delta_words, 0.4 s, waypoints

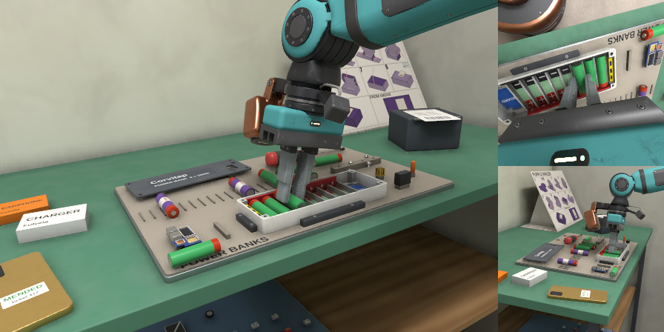R 50 217 515, -21 97 -11, -86 -23 -46, 16. Camera 1106, -2 32 95, 100 5 0

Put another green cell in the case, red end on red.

R down 1 tipright 1 open 15
